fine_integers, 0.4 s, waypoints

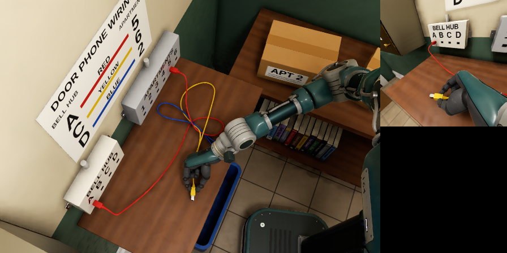R 449 -76 41, 6 68 -73, 100 -9 -1, 2, tips 14 34 124, 18 57 126, 6 44 63, -10 41 57, -22 42 51. Base. Camera 413 198 1112, 6 -40 -91, -99 -13 -1
44889,-7635,4063,-18768,-17033,-7309,158,1449,3421,12390,1773,5719,12565,645,4439,6341,-957,4144,5701,-2166,4159,5121,0,0,0

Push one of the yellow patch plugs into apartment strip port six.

44315,-11780,11415,-19635,-13405,-7911,0,1641,4435,12108,1787,4631,12150,645,4539,6241,-1059,4201,5632,-2174,4175,5101,-3,8,3
